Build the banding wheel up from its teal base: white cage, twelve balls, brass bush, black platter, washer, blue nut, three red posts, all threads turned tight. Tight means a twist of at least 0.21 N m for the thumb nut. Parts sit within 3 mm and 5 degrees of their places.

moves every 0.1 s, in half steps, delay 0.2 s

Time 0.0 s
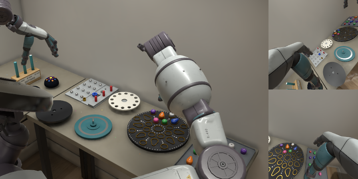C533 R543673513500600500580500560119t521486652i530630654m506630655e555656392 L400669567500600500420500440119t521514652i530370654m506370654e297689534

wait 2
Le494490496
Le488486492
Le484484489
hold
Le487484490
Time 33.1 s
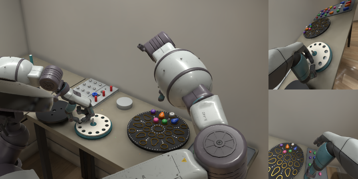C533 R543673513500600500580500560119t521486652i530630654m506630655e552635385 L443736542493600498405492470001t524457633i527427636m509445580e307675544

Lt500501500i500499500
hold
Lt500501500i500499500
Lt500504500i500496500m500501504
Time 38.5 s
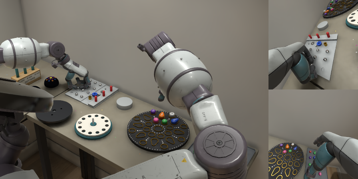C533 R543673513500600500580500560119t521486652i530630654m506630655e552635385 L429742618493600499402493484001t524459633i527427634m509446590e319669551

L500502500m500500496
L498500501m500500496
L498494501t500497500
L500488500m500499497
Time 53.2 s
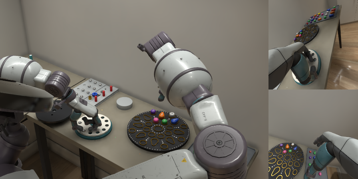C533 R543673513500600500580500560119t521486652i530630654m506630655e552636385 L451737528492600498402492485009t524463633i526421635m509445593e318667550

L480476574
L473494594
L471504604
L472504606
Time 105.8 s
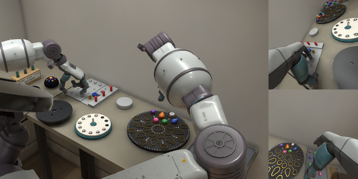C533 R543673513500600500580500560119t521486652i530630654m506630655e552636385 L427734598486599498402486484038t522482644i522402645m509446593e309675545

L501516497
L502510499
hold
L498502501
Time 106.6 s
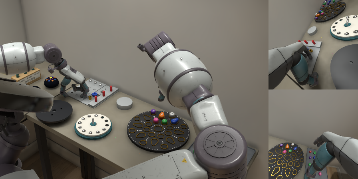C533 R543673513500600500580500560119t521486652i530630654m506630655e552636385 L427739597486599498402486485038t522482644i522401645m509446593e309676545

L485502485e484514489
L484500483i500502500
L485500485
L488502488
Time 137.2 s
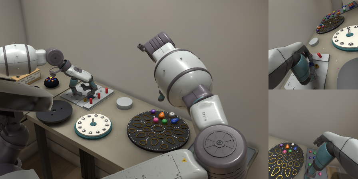C533 R543673513500600500580500560119t521486652i530630654m506630655e552635385 L442736593508600501401509493010t524463633i526420636m509446593e310674546

L502520495
L500518496
L499514498
L500510500
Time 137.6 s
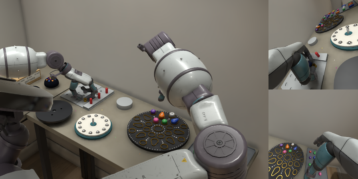C533 R543673513500600500580500560119t521486652i530630654m506630655e552635385 L442739592508600501401508493010t524463633i526420636m509446593e310674546

L500506500
hold
Lt500498500i500502500
Lt500495500i500505500
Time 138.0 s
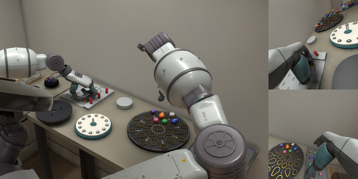C533 R543673513500600500580500560119t521486652i530630654m506630655e552635385 L442742592508600501401508493010t524463633i526420636m509446593e310674546

hold
Li501505500
Lt500498500i501505500
hold
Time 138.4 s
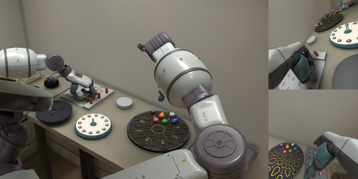C533 R543673513500600500580500560119t521486652i530630654m506630655e552635385 L442742592509600501401509493004t524459633i526424636m509446593e310675546

L500500500500502500500t500502500i500501499
Lt500499499i500502498m500500498
Lt500498498i500503497m500501496
L500498500t501497498
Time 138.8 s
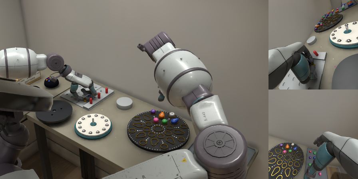C533 R543673513500600500580500560119t521486652i530630654m506630655e552635385 L442742592509600501401509494003t524460633i527427636m509446593e310674546

L500494500t501496499i501504499m500500496
L500488500m500500496
L500484500m500500496
L500480500t500496499m500500496
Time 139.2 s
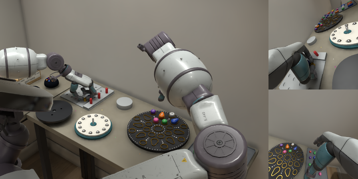C533 R543673513500600500580500560119t521486652i530630654m506630655e552635385 L442741592509600501401509494001t524459632i527428635m509446588e310674546

L500472500i500504499m500500496
L502452495499508498500
L505438482499516498500t500496498m500500497
L517450453501522497500
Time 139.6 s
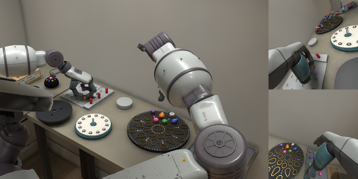C533 R543673513500600500580500560119t521486652i530630654m506630655e552635385 L442737592509600501401509494001t524459633i527428635m509446583e310675545

L529470425500526496500i501504498m500499498
L532488408498526496500
L534498403497526497500
L534502403498526496500m500499499
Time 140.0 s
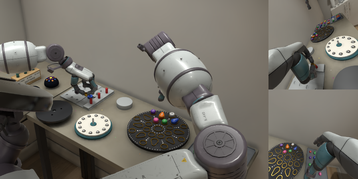C533 R543673513500600500580500560119t521486652i530630654m506630655e552635385 L446726582511599500401511509001t524458633i527428636m509446580e310674546

L535502404498526496500
L531500410498524496500
L529500420497522497500
L522504434497516497500
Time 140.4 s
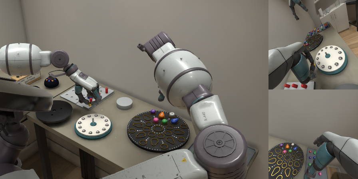C533 R543673513500600500580500560119t521486652i530630654m506630655e552635385 L454726559513599497406514530001t524458633i527428636m509445579e313670548

L517504449
L512506467
L507506482
L502506490
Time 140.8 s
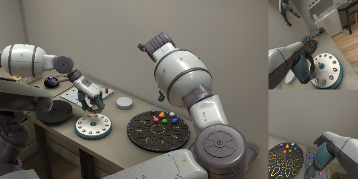C533 R543673513500600500580500560119t521486652i530630654m506630655e552635385 L459726545514599495409515538002t524458633i527428636m509445579e317664550

hold
hold
L501500502
L500500500
L500500496501500502500
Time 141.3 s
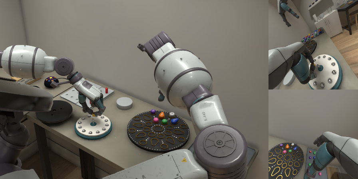C533 R543673513500600500580500560119t521486652i530630654m506630655e552635385 L460727544514599494409516538002t524458633i527428636m509445579e318664550

L499500492502500506500
L498500490503500507500e504500505
L497500488502500506500e503500501
L495502489502500506500e503494501
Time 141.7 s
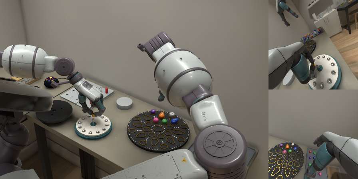C533 R543673513500600500580500560119t521486652i530630654m506630655e552635385 L459727543512599495409513538002t524458633i527428636m509445579e319663551

L498502490e503494501
L499504494502502504500e503496503
L499506498e501498502
L501508502500500500500
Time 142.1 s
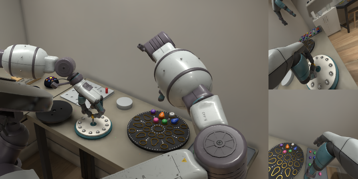C533 R543673513500600500580500560119t521486652i530630654m506630655e552636385 L458728540509600497408509539002t524458633i527428636m509445579e320662551

L501510502
L500512500
L500512500
L500512500
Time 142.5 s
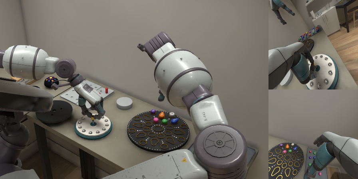C533 R543673513500600500580500560119t521486652i530630654m506630655e552636385 L459730541508600497408509539001t524458633i527428636m509445579e320662551

L500512500t501496499
L500512500
hold
L500502500
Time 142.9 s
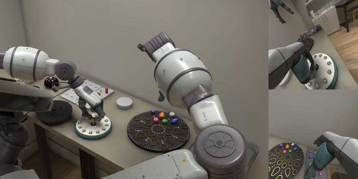C533 R543673513500600500580500560119t521486652i530630654m506630655e552636385 L459732540508600497408509539001t524458633i527428636m509445579e321662552

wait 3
Ri498500500m500488500
Ri495500500m500458491
Ri493500499m501432464
Ri494500499m503439445
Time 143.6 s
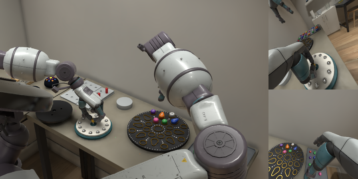C533 R543673513500600500580500560119t521486652i530630654m506628655e552636385 L459733540508600497408509539001t524458633i527428636m509445579e321662552

Rm501466453
Rm501491472
Rm501498490
Rm501499494
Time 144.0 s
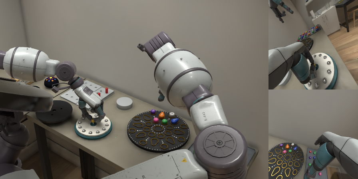C533 R543673513500600500580500560086t521486652i522629653m508556604e552636385 L459733540508600497408509539001t524458633i527428636m509445579e321662552

hold
hold
hold
hold
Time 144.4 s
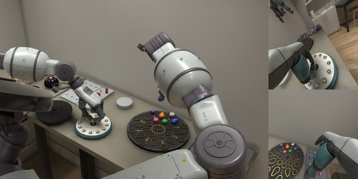C533 R543673513500600500580500560085t521486652i522629653m509554593e552636385 L459733540508600497408509539001t524458633i527428636m509445579e321662552

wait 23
R488504503t500502501i499491502 Lt501497499i500503498
R475508507t500505501i499487502 Lt500499500i500501500
R455516511503500501500t500508502i500485502 Lt500501500i500499500
R435524515504500505500t500511501i500488500
R417530519505502507500t500512501i500489500e495504528 Lt500501500i500499500
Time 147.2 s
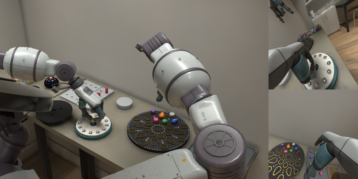C533 R540674513500600500580500560080t521488652i521622654m509554593e551636386 L459733540508600497408509539002t525459633i527428636m509445579e321662552

R407534521508502508500i500489498e492504536 Lt500501500i500499500
R401534523508500508500i501489492e491510541 Lt500504500i500496500m500500501
R403536522508500508500t500501498i502489487e491518545 Lt500507500i499492499m500501506
R407532521508502508500t500504499i503491483e489516546 Lt500506500m500500507
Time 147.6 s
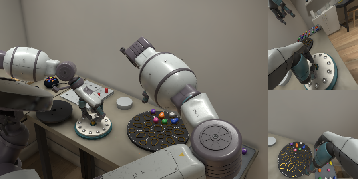C533 R523680517496600505581500559058t522502655i521606654m509554593e550637393 L459733541508600497408509539004t524460633i527427636m509445579e321662552

R417530519506502508500t499508499i502491488e487510545 L500498500t500502500m500500507
R430526515504500505500t500509498i502491493 L500490500500498500500m500500507
R445518513503500503500t500510493i501490499 L498480501498496501500m500501506
R462514508t502511485i501495500 L492468506496488502500m500501505
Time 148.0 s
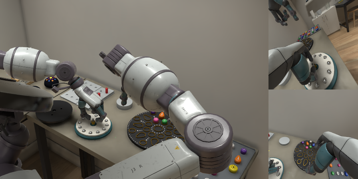C533 R502687522490599510581502558047t522506653i525592637m509554593e548640402 L458733541508600497408509539013t524466633i526419635m509445586e321662552

R476508506t502512482i500495500 L480458513492480501500
R488504503t502511486i500498500 L461466526488474503500
Rt501510493 L445484534488470503500
Rt500509498 L440496539488470503500
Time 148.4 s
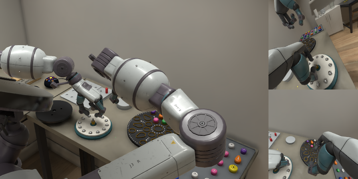C533 R494690524489599512581502558030t523519644i526584635m509554593e546641408 L457728541508600495406509533012t524465633i526419635m509446592e316665550

L442500538489472505500
Rt500503500 L451500532491478504500
Rt500502500 L461500526494486502500
Rt500499500 L473500518
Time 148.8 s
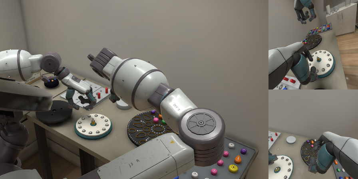C533 R492691524489599512581502558016t524532633i526582635m509554593e546641409 L444724549508599487401509508012t524465633i526419635m509446592e304684541

Rt501500499i501497499m500500499 L483500512501498502500
Rt501500500i500500499m500501500 L492500506
Ri500499499
Rt500502500i500501500m500500501
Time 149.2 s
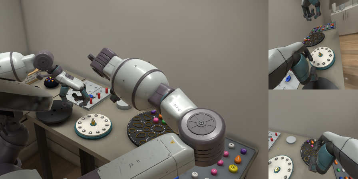C533 R493691524489599512581502558015t524533633i526582635m509554592e546641409 L438724553508599485400508501012t524465633i526419635m509446592e300692536

Ri500501501
Le498492501
Le496482502
Le496478502
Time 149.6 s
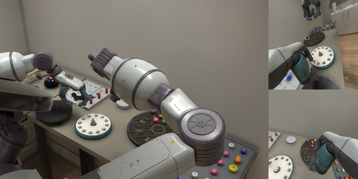C533 R493691524489599512581502558013t525534633i526581635m509554593e546641409 L437724554507599485400508501012t524465633i526419635m509446592e300692536

Le496476502
Le496474502
hold
R500500500 Le498482501
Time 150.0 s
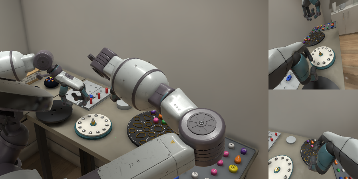C533 R493690524489599512581502558013t525535633i526582635m509554593e546641409 L437724554507599485400508501012t524465633i526419635m509446592e299687536

hold
Le498480501
L502500499
Le496478502
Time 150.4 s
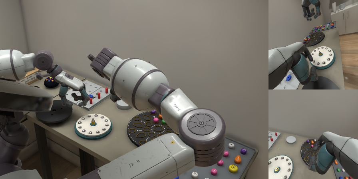C533 R493691524489599512581502558013t524535633i526582635m509554593e546641409 L437724554507599485400507501012t524465633i526419635m509446592e299684537

hold
Le498484501
hold
Le498486501
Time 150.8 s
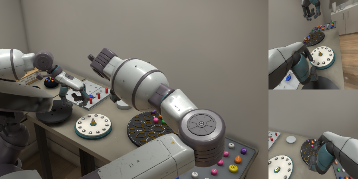C533 R493691524489599512581502558013t524535633i526582635m509554593e546642409 L437724554507599485400508501012t524465633i526419635m509446592e299680537

hold
Le498484501
hold
Le499486503
